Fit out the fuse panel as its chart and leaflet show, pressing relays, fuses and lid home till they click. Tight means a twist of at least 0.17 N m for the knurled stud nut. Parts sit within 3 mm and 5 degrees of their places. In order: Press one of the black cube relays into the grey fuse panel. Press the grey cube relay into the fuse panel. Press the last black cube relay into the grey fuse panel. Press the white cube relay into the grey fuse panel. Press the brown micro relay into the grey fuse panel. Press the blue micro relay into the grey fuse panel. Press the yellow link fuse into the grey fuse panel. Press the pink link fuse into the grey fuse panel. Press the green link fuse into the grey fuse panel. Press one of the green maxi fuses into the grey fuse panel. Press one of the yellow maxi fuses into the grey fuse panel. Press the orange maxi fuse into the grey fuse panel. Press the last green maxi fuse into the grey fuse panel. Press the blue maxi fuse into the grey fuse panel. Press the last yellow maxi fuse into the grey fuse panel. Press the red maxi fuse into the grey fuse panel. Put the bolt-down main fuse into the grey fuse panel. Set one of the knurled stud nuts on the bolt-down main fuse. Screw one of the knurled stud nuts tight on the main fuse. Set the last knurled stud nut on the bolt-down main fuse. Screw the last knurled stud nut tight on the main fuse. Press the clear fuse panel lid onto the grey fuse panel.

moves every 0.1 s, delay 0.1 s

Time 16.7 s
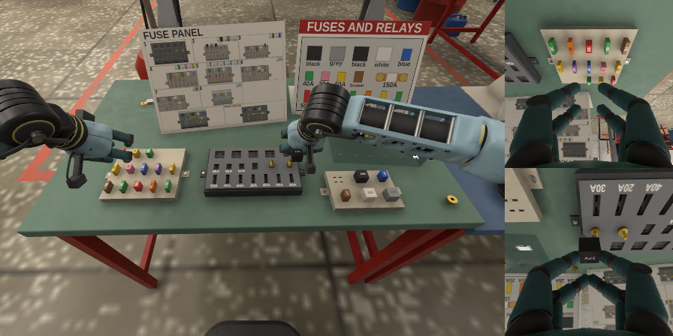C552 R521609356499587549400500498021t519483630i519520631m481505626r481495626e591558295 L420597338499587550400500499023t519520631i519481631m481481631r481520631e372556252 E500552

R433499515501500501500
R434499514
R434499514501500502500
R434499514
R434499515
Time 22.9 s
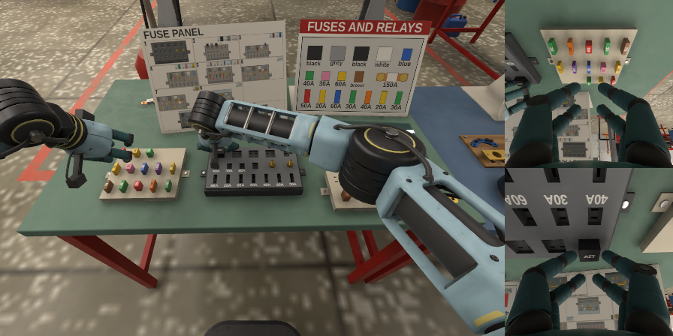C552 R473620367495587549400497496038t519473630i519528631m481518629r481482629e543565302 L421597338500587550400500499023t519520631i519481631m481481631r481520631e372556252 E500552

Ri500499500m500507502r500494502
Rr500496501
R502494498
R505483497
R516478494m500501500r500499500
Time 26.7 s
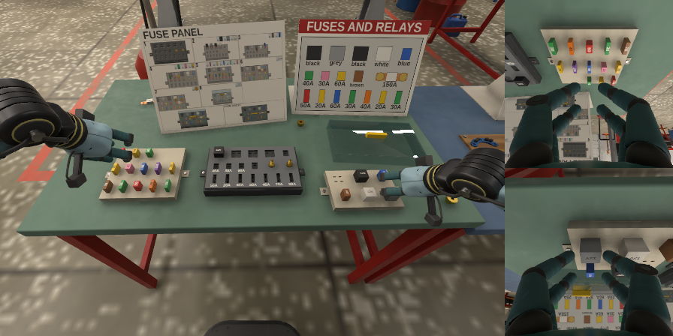C552 R588623332499587549400500498038t519473631i519527631m481527631r481473631e625554241 L420597339500587550400500499023t519520631i519481631m481481631r481520631e372556253 E500552

hold
hold
hold
hold
Rt500511500i500489500m500489500r500511500
Rt500508498i500489497m500489497r500511497
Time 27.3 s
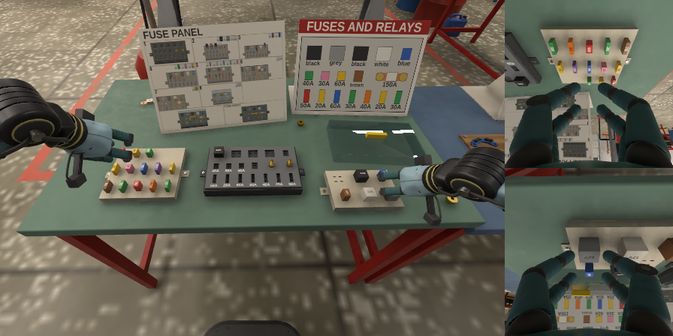C552 R588623333499587549400500498034t519475631i519525631m481525631r481475631e625554241 L420597339500587550400500499023t519520631i519481631m481481631r481520631e372556253 E500552

Rt500504500i500496500m500496500r500504500
Rm500496500r500504500
Rt500511497i500485495m500487496r500513496
Rt500523490i500468484m500470485r500530485
Rt500530484i500458473m500462475r500537475
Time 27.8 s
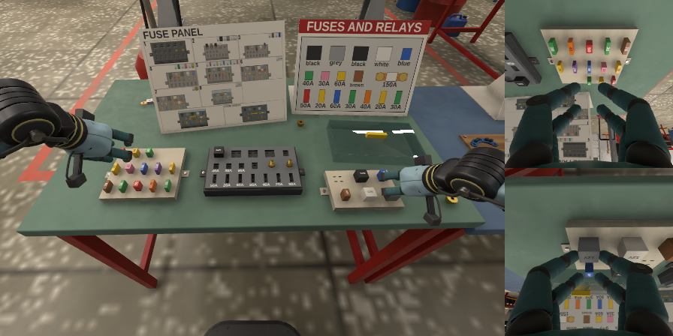C552 R588623333499587549400500498022t519481630i519520630m481507627r481493627e625554241 L420597339500587550400500499023t519520631i519481631m481481631r481520631e372556253 E500552

Rm500473481r500527481
R500493499i500457473m500474482r500526482
R500481499t500528486
R495468500i500457472
R487458503
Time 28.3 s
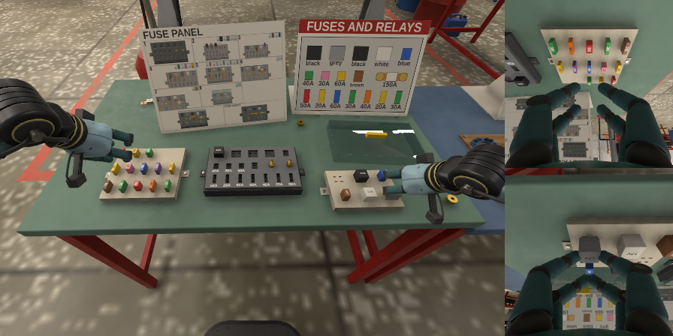C552 R588618333499587549400500498021t519483630i519520630m481505626r481495626e625553240 L420597339500587550400500499023t519520631i519481631m481481631r481520631e372556253 E500552

R472461508
R455473514t499527486i500458473m500475482r500525482
R441487519e491505555
R433495522e484504565
R431498523
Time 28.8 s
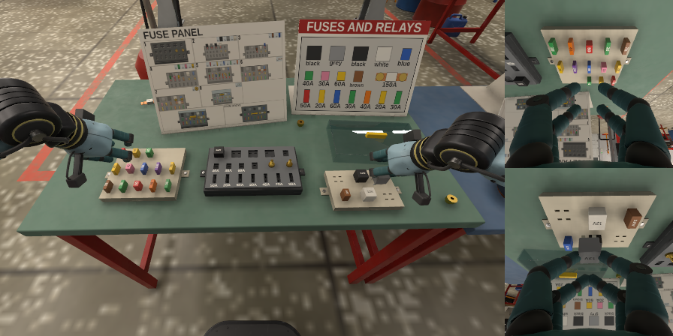C552 R571609338499587549400500498021t518483630i519520630m481505626r481495626e622555254 L420597339499587550400500499023t519520631i519481631m481481631r481520631e372556253 E500552

R430499522
R430499521500499501500
R429499521
R429499521
R429499522
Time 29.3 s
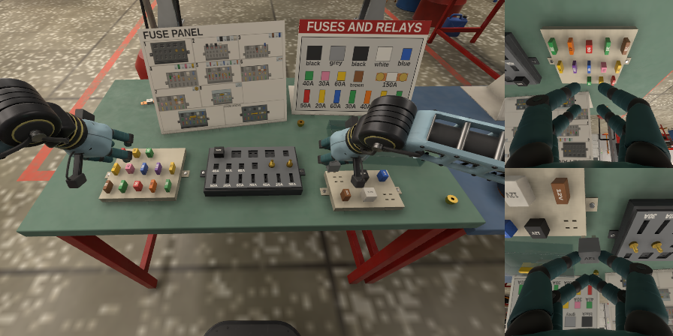C552 R543609347499587549400500497021t518483630i519520630m481505626r481495626e609557280 L420597339499587550400500499023t519520631i519481631m481481631r481520631e372556253 E500552

R430499522e446503549
R430500522e442502544
R430499522e440501538
R430499522e436502533
R430499522e434502527
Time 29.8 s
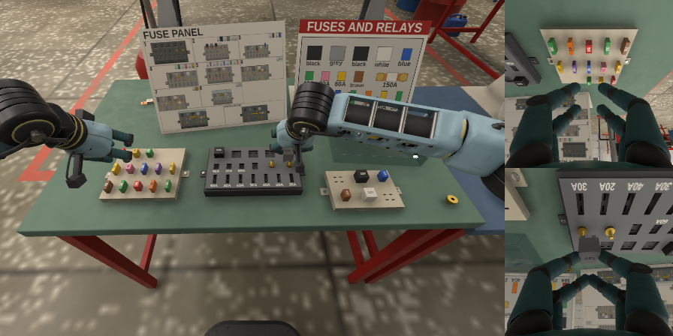C552 R515609357499587549400500497021t518483630i519520630m481505626r481495626e586558298 L420597338499587550400500499023t519520631i519481631m481481631r481520631e372556252 E500552

R431499522501499501500t501527487i499458473e431501522
R433501521501499502500e431503516
R437505520e435503509
R450511515 L501499499
R469518509
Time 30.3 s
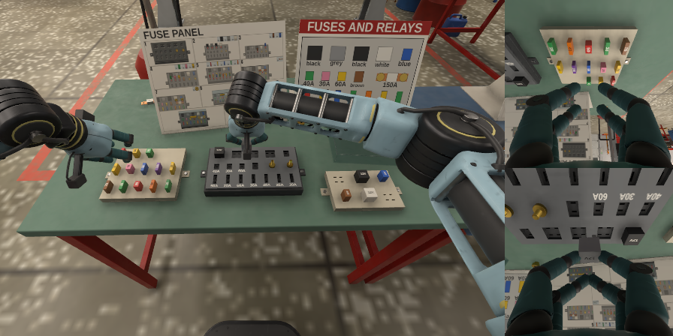C552 R489610365498588548400499497021t519483630i519520630m481505626r481495626e559559304 L420597338500587550400500499023t519520631i519481631m481481631r481520631e372556252 E500552

R486519504
hold
R501507500
hold
Rt500526488i499458474m500476483r500524483
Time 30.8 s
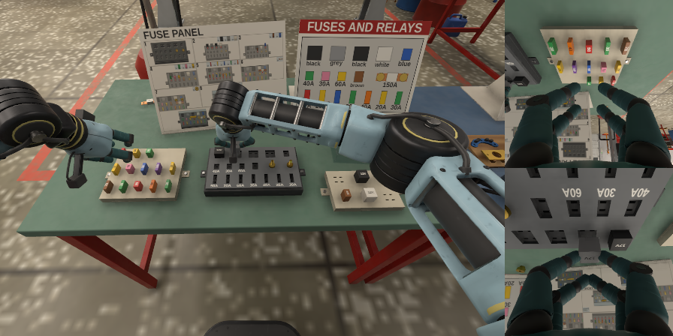C552 R485615366497587549400498496021t519483630i519520630m481505626r481495626e555561304 L420597338500587550400500499023t519520631i519481631m481481631r481520631e372556252 E500552

hold
hold
R502499499
R503499499
R503499499t500526488i499459475m500476484r500524484
R503499499
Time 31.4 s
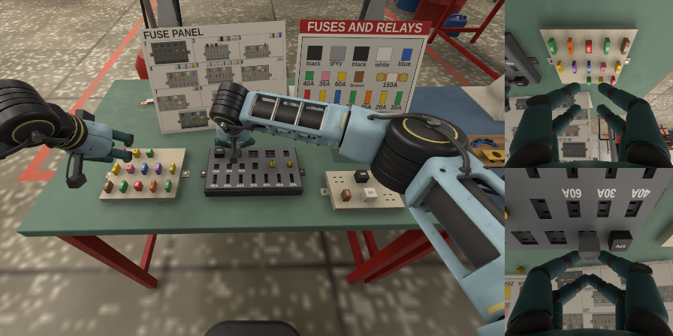C552 R485616366497587549400498496021t519482630i519519630m481505626r481495626e555561304 L420597338500587550400500499023t519520631i519481631m481481631r481520631e372556252 E500552

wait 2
Rt500525488i499460475m500477484r500523484
Rt500525489i499460476m500477485
Ri499461476m500478485r500522485
R501501499i499461476
R501503499500501500500t500524489i499461476
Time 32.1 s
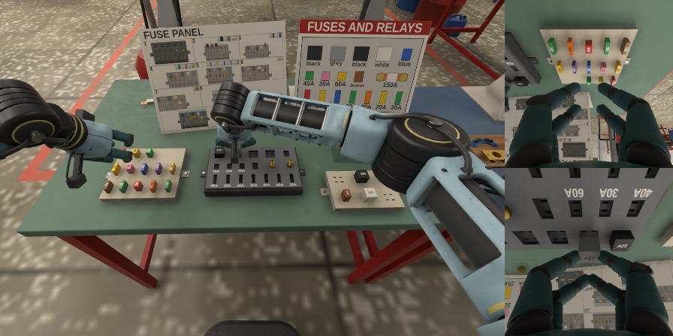C552 R486616367497587549400498496021t519482630i519519630m481505626r481495626e556561304 L420597338500587550400500499023t519520631i519481631m481481631r481520631e372556252 E500552

R501505499
R501506499i499462477m500479486r500521486
R501507499
R502508499
R502506499
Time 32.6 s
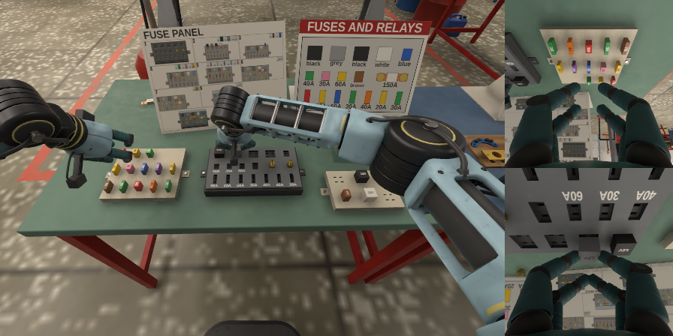C552 R486618367497587549400498497021t519482630i519519630m481505626r481495626e555563304 L420597338500587550400500499023t519520631i519481631m481481631r481520631e372556252 E500552

hold
hold
R501502499
hold
hold
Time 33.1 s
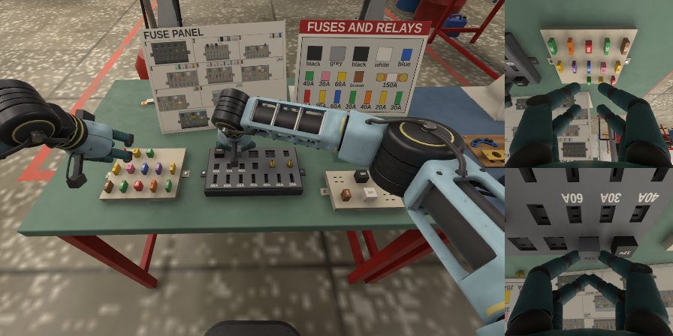C552 R486619367497587549400498497021t519482630i519519630m481505626r481495626e555563304 L420597339500587550400500499023t519520631i519481631m481481631r481520631e372556253 E500552

R502504499
R502507499
R502510499
R501512499
R501512499
R501512499
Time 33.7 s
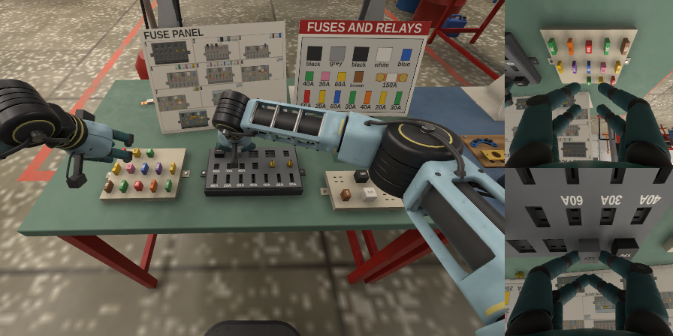C552 R486620367497587549400498497021t519482630i519519630m481505626r481495626e555564304 L420597339500587550400500499023t519520631i519481631m481481631r481520631e372556253 E500552

R502512500t500525488i500462478m500478485r500522485
R502509500
R502504499
R501500499500500500500t500526487i500461477m500477484r500523484
R501497499
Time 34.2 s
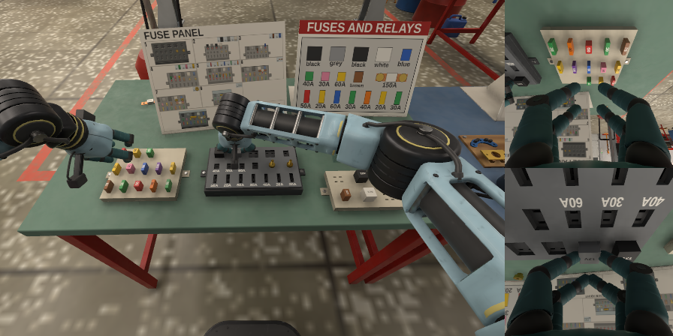C552 R486621367497587549400498497021t518482630i519520630m481505626r481495626e555564304 L420597339500587550400500499023t519520631i519481631m481481631r481520631e372556253 E500552

R501495499
hold
hold
hold
Rt500514495i500478491m500488493r500512493
Rt499500500i500499500m500501500r500501500
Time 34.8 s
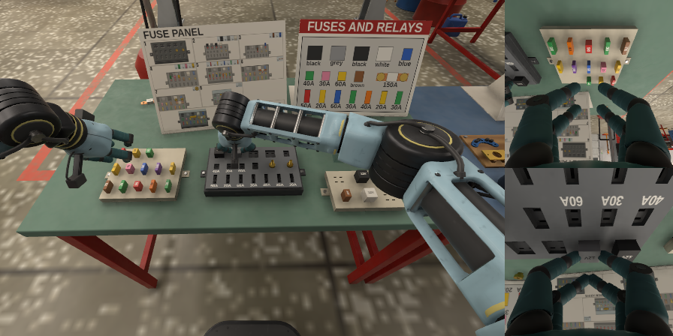C552 R486621366497587549400498497021t519482630i519520631m481505626r481495626e555564303 L420597338500587550400500499023t519520631i519481631m481481631r481520631e372556252 E500552

Rt500498500i500502500m500502500r500498500
Rt500496499i500504499m500504500r500496500
Rt500492500i500507500m500512502r500487502
Rt500491500i500507499m500515503r500484503
Rt500496501i500503500m500514503r500485503
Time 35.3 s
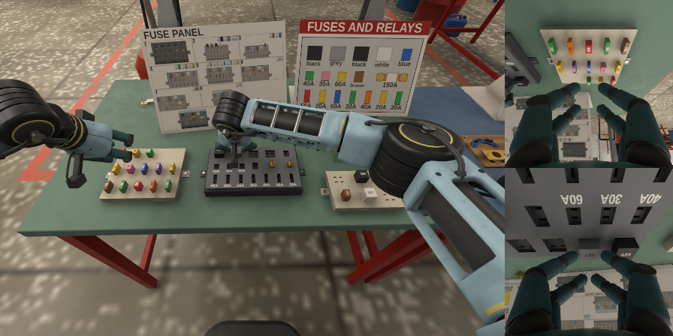C552 R486620367497587549400498497036t518474630i519527631m481516628r481485628e555564304 L420597338500587550400500499023t519520631i519481631m481481631r481520631e372556252 E500552

Rm500510503r500490503
Rm500506502r500494502
Rm500504501r500496501
R503494498
R506483497
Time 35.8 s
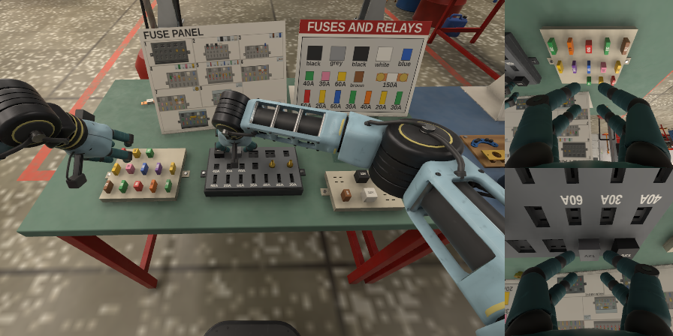C552 R486620366497587549400498497038t518473631i519527631m481526631r481474631e555564304 L420597338500587550400500499023t519520631i519481631m481481631r481520631e372556252 E500552

R519478495
R537481491
R555488487
R566495484
R571498483500500499500e565495484
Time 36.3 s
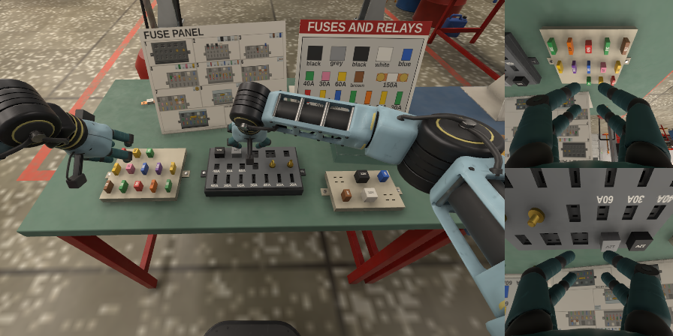C552 R503613363497587550400498497038t518473631i519527631m481527631r481473631e571561303 L420597338500587550400500499023t519520631i519481631m481481631r481520631e372556252 E500552

R572500483
R573499483
R573500482
R573500482499501499500
R573500482
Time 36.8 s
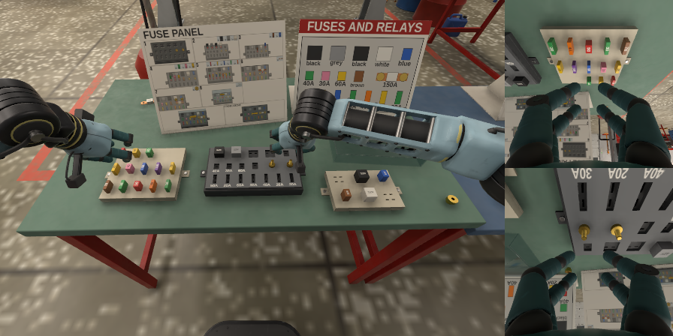C552 R528613357497587550400498497038t518473631i519527631m481527631r481473631e596560292 L420597339500587550400500499023t519520631i519481631m481481631r481520631e372556252 E500552

R574500482e549493456
R574500482
R573500482500500499500
R573500482
R567505483
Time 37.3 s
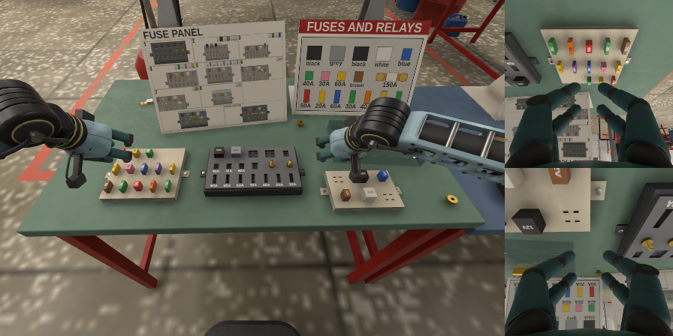C552 R556613351498587550400499497038t518473631i519527631m481527631r481473631e615558272 L420597339500587550400500499023t519520631i519481631m481481631r481520631e372556252 E500552

R559514486500501499500
R543523489
R526528493
R512525496
R504516498500500499500
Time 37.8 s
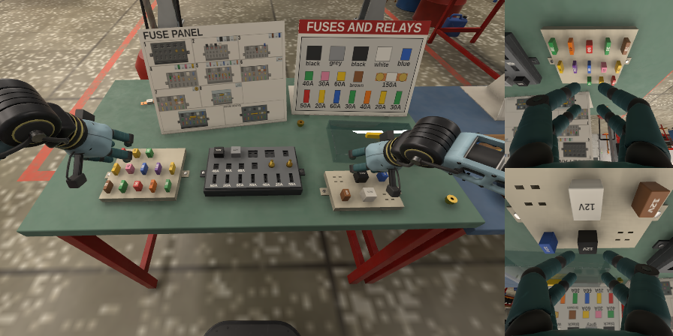C552 R573621347499587550400500498038t518473631i519527631m481527631r481473631e620558261 L420597339500587550400500499023t519520631i519481631m481481631r481520631e372556253 E500552

hold
hold
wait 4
R499499500
R498499500
hold
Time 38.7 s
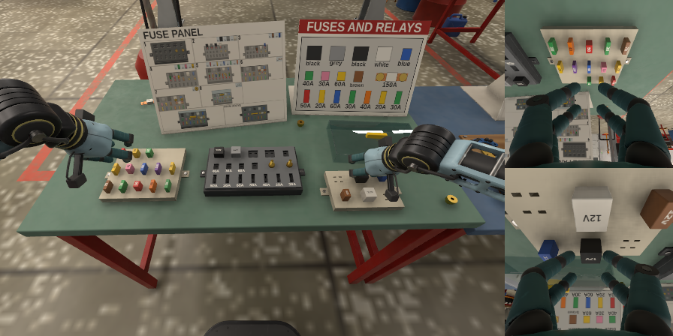C552 R573623347499587550400501498038t518473631i519527631m481527631r481473631e620559261 L420597339500587550400500499023t519520631i519481631m481481631r481520631e372556253 E500552

hold
hold
Rt500504500i500496500m500496500r500504500
Rt500505500i500495500
Rt500511497i500484496m500483495r500517495
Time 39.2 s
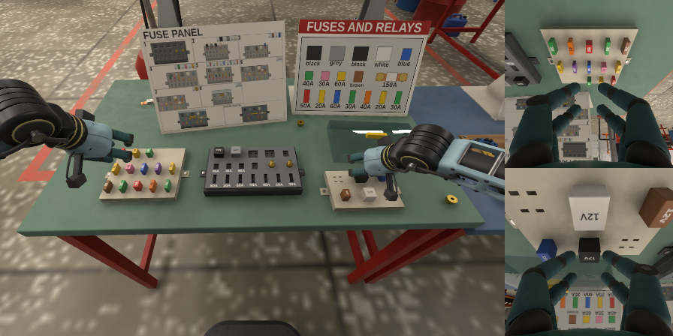C552 R573623347499587550400501498032t518476631i519525631m481524631r481475631e620559261 L420597339500587550400500499023t519520631i519481631m481481631r481520631e372556253 E500552

Rt500504500i500496500m500496500r500504500
Rt500501501i500500501m500497501r500503501
Rt500498501i500503501m500500502r500500502
Rt500505498i500490497m500492498r500508498
Rt500517493i500473489m500476489r500524489
Rt500528486i500460476m500463476r500537476
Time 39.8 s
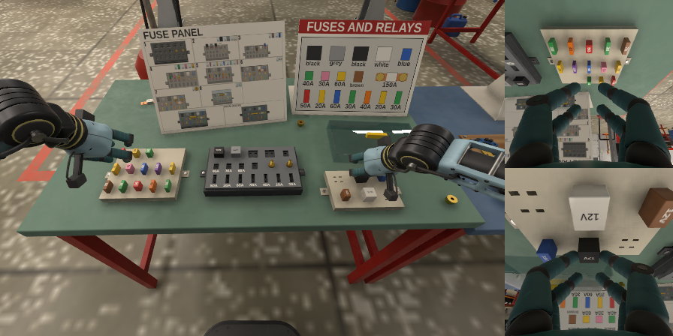C552 R573623347499587550400501498024t518480630i519520630m481514630r481486630e620559261 L420597339500587550400500499023t519520631i519481631m481481631r481520631e372556253 E500552

Rt500529486i500460475m500468478r500532478
R500498499t500528486i500459474m500473481r500527481
R500489499m500474481
R499478499
R494464500
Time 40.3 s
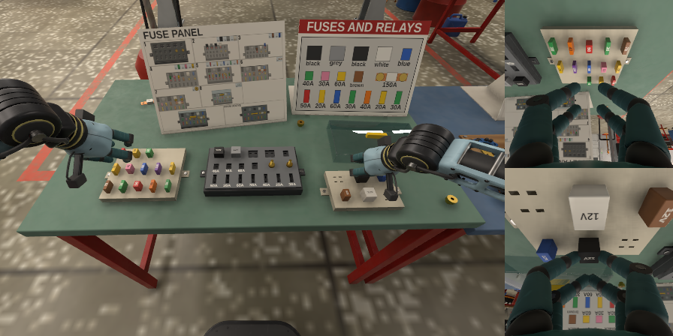C552 R573622347499587550400501498021t518482629i519519630m481505626r481495626e620558261 L420597339500587550400500499023t519520631i519481631m481481631r481520631e372556253 E500552

R488457502e497489509
R471464506
R454477511
R441490515
R435496517
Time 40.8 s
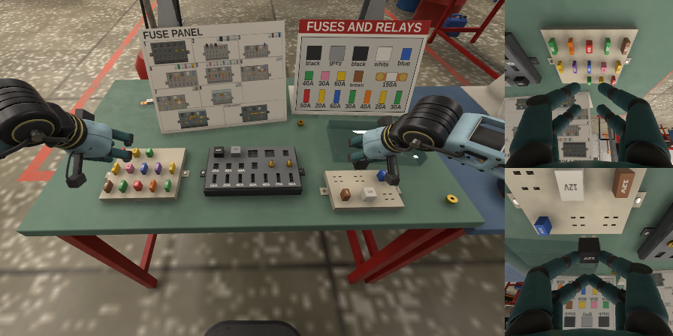C552 R560609350500587550400501498021t518482629i519519630m481505626r481495626e616556270 L420597339499587550400500499023t519520631i519481631m481481631r481520631e372556253 E500552

R433499517e463502551
R433499516500499501500
R433499515
R433499515
R433499516
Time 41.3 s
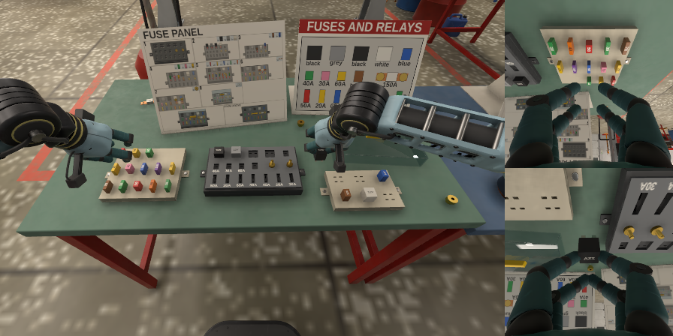C552 R537609357499587549400500497021t518482629i519519630m481505626r481495626e600557289 L420597339499587550400500499023t519520631i519481631m481481631r481520631e372556252 E500552

R433499517e442501536
R433499517e440501531
R433500516e439499526
R438504514
R445509513
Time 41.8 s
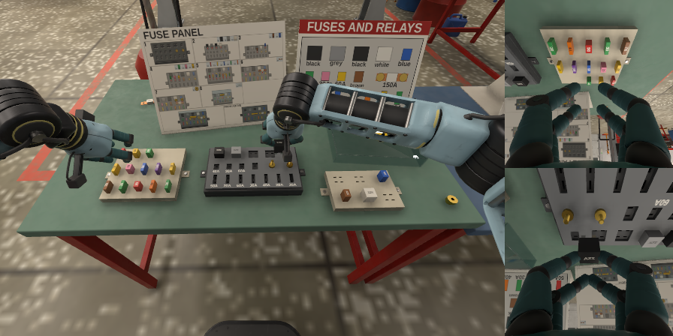C552 R510609363499587549400500497021t518482629i519519630m481505626r481495626e576558301 L420597338499587550400500499023t519520631i519481631m481481631r481520631e372556252 E500552

R462515509
R479519505
R493517501
hold
hold
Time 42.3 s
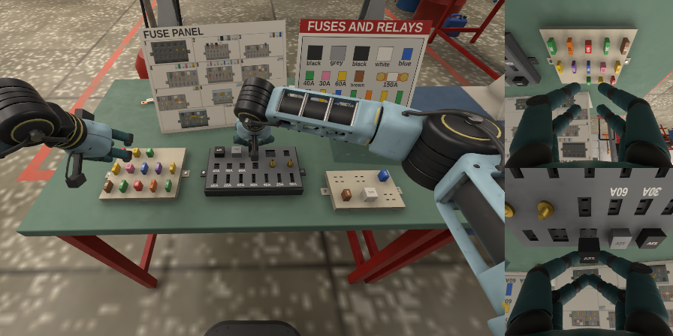C552 R498615366499587549400500497021t518482629i519519630m481505626r481495626e566560303 L420597338500587550400500499023t519520631i519481631m481481631r481520631e372556252 E500552

hold
hold
hold
hold
R502499499
hold
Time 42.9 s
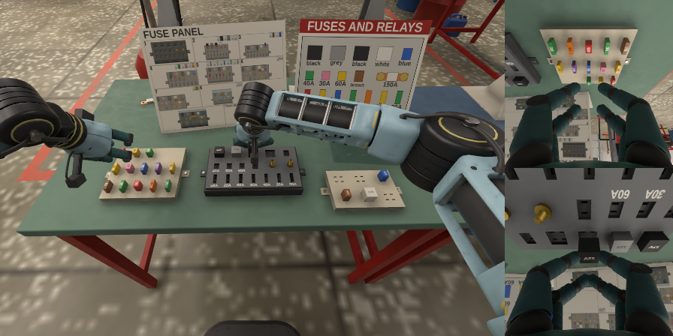C552 R498615367499587549400500497021t518482629i519519630m481505626r481495626e566560303 L420597338500587550400500499023t519520631i519481631m481481631r481520631e372556252 E500552

R502499499
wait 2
R502501499500500501500
R502503499501500501500
R502505499
R501506499
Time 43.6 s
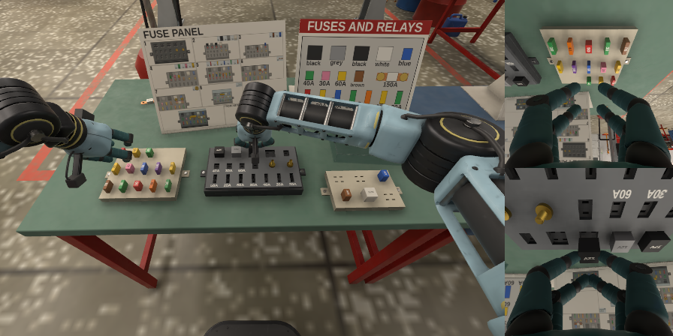C552 R498616367498587550400499497021t518482629i519519630m481505626r481495626e567561303 L420597338500587550400500499023t519520631i519481631m481481631r481520631e372556252 E500552

R501508499
R501509499
hold
hold
Rt500527487i500458473
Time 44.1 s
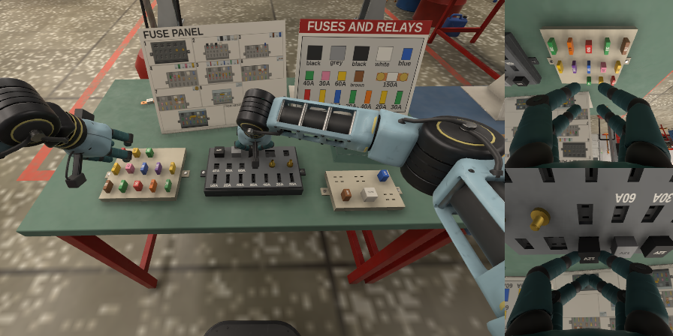C552 R498619367498587550400499497021t518482629i519519630m481505626r481495626e567562303 L420597339500587550400500499023t519520631i519481631m481481631r481520631e372556252 E500552

hold
hold
R501505499
R501508499
R501511499
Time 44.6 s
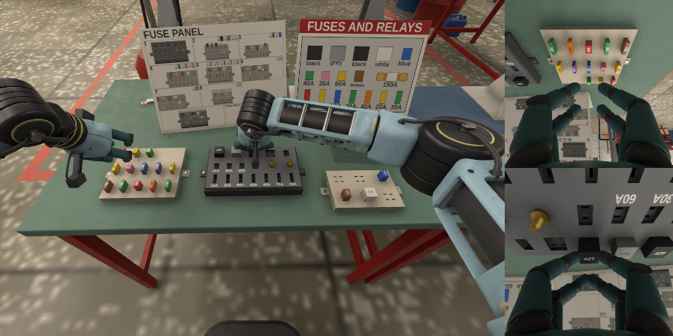C552 R498619367498587550400499497021t518482629i519519630m481505626r481495626e567563303 L420597339500587550400500499023t519520631i519481631m481481631r481520631e372556253 E500552

R501512499
R501513500
R502513500
Rt501527486i500459474
hold
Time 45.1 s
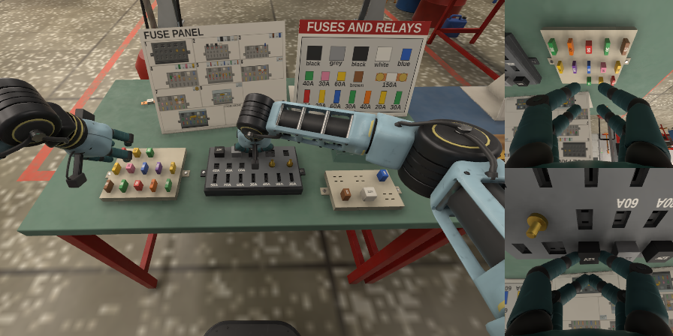C552 R498621367498586550400499497021t518482629i519519630m481505626r481495626e566564304 L420597339500587550400500499023t519520631i519481631m481481631r481520631e372556253 E500552

R501505499
R501501499
R501498499500500500500
R501496499
hold
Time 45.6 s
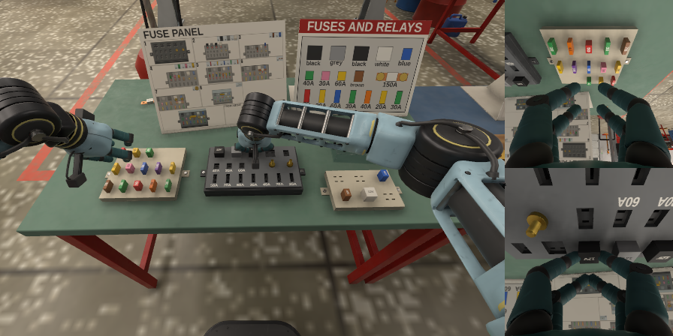C552 R498620367497587550400499497021t519482629i519519630m481505626r481495626e567563303 L420597339500587550400500499023t519520631i519481631m481481631r481520631e372556252 E500552

hold
hold
Rt500515495i500477490m500486492r500514492
Rt499500500i500499500m500501500r500501500
Rt500498500i500502500m500502500r500498500
Rt500496500i500504500m500504500r500496500
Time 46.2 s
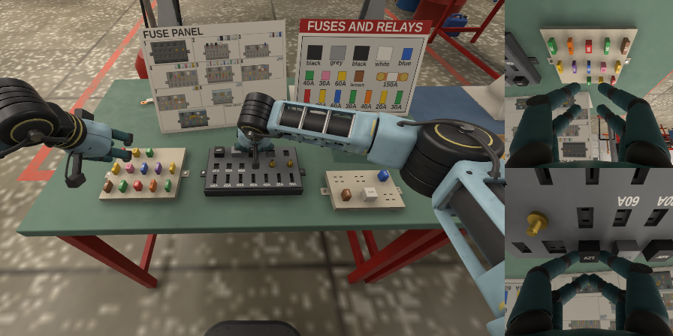C552 R498620367497586550400499497025t518480630i519521631m481507627r481494627e567563303 L420596338500587550400500499023t519520631i519481631m481481631r481520631e372556252 E500552

Rt500493500i500506500m500512502r500487502
Rt500492501i500507500m500515503r500485503
Rt500496501i500503500m500515503r500485503
Rm500510503r500490503
Rm500506502r500493502
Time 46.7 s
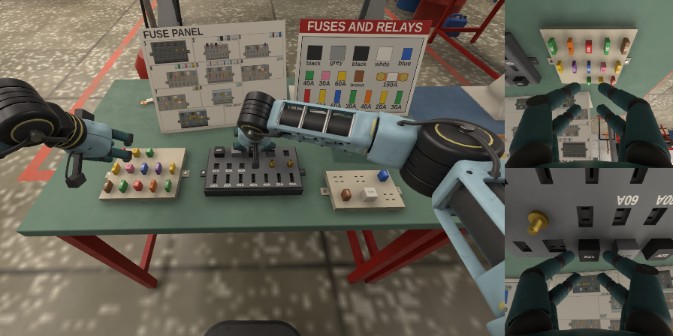C552 R498620367498587550400499497038t519473631i519527631m481523630r481477630e567563303 L420597338500587550400500499023t519520631i519481631m481481631r481520631e372556252 E500552

Rm500504501
R502494498
R504484497
R514478493
R530480485
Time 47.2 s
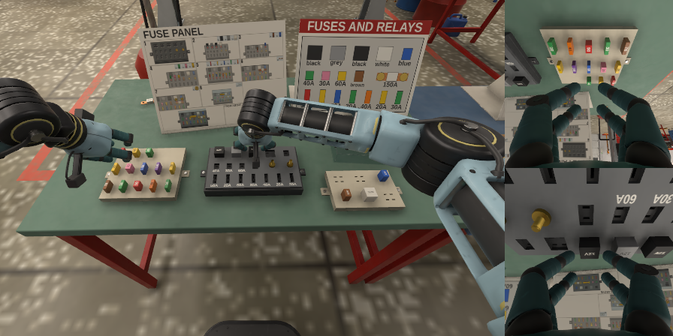C552 R499616366497586550400499497038t519473631i519527631m481527631r481474631e569562303 L420597338500587550400500499023t519520631i519481631m481481631r481520631e372556252 E500552

R546487478
R557493473e556493482
R562497471
R564499470499500499500
R564500470
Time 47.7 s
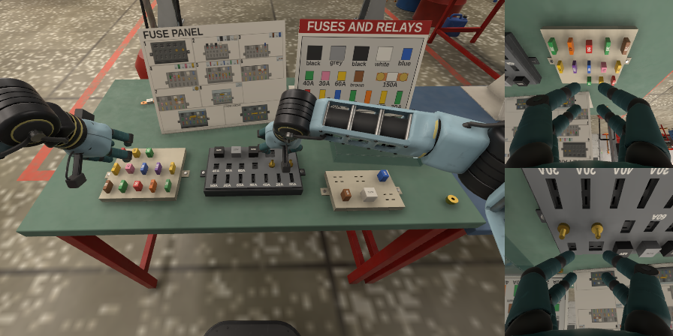C552 R519613357497586551400499497038t519473631i519527631m481527631r481474631e590559296 L420597339500587550400500499023t519520631i519481631m481481631r481520631e372556252 E500552

R564501469499501499500
R564500469499501499500
R564500469e548493452
R564500469
R564500469
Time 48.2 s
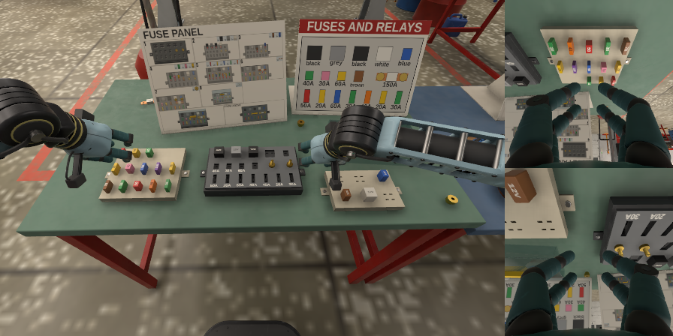C552 R544613345498586550400499497038t519473631i519527631m481527631r481474631e611558278 L420597339500587550400500499023t519520631i519481631m481481631r481520631e372556252 E500552

R564500469
R564500470
R559506472499501499500
R549516476
R535525483
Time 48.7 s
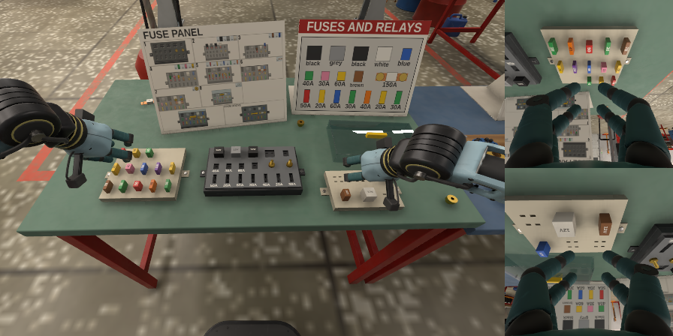C552 R568615335499587550400500498038t519473631i519527631m481527631r481474631e623556254 L420597339500587550400500499023t519520631i519481631m481481631r481520631e371556253 E500552

R520528490
R509523495
R503515497
hold
hold
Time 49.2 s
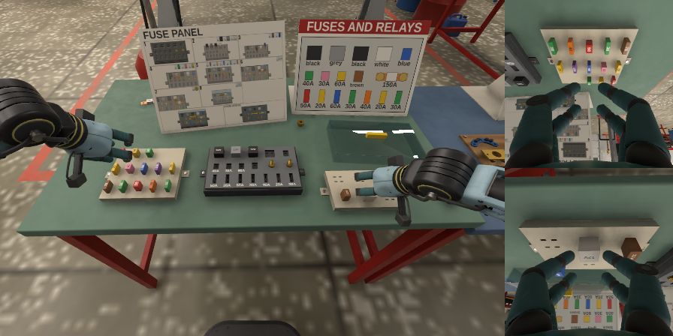C552 R573623332499587549400500498038t519473631i519527631m481527631r481474631e624556250 L420597339500587550400500499023t519520631i519481631m481481631r481520631e372556253 E500552

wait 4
R500499500
R499499500
hold
hold
hold
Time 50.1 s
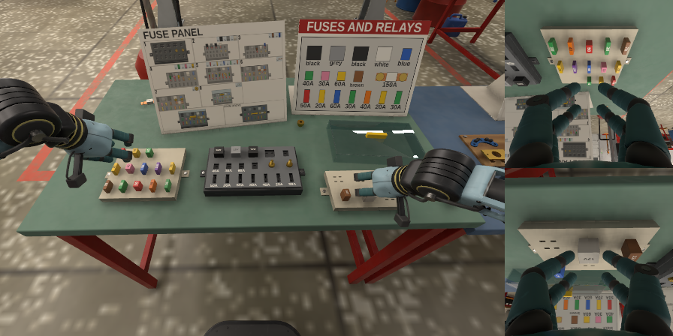C552 R573623332499587549400500498038t519473631i519527631m481527631r481474631e623557250 L420597339500587550400500499023t519520631i519481631m481481631r481520631e372556253 E500552

Rt500505500i500495500m500495500r500506500
Rt500503500i500496500m500496500r500504500
Rt500512497i500482495m500481495r500519494
Rt500504500i500496500m500496500r500505500
Rt500501501i500500501m500497501r500503501
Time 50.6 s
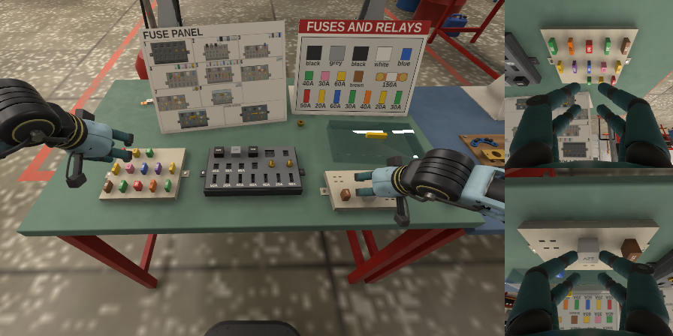C552 R573623332499587549400500498024t519479630i519520630m481515629r481486629e623557250 L420597339500587550400500499023t519520631i519481631m481481631r481520631e372556253 E500552

Rt500503499i500495499m500498500r500502500
Rt500515494i500477490m500480491r500520491
Rt500525488i500462479m500465479r500534479
R500498499t500527487i500459474m500466477r500533477
R500487499t500527487i500458474m500473481r500527481
